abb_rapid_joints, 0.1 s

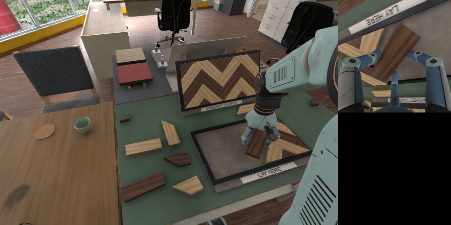R joints 30 8 117 -6 48 -66, 307 -232 82, -11 -14 -98, 74 64 -18, 62, tips 0 -43 147, 33 19 146, -31 18 146. Torso joints 171. Base. Camera 56 188 601, 66 -19 -72, -27 -96 0
MoveAbsJ [30.0,7.7,116.6,-6.3,48.1,-66.4], vmax, fine, tool0;
g_MoveTo 62.3;
Set_thumb [0.0,-42.8,146.8];
Set_index [33.3,19.4,146.0];
Set_middle [-31.0,18.4,146.1];
Set_torso [170.8];
Set_base [0.0,0.0,0.0];

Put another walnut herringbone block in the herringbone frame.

MoveAbsJ [33.1,10.3,116.1,-7.8,44.8,-71.3], vmax, fine, tool0;
g_MoveTo 47.4;
Set_thumb [0.0,-37.6,146.0];
Set_index [33.1,16.6,145.8];
Set_middle [-29.8,14.0,145.2];
Set_base [-0.1,-0.1,0.0];
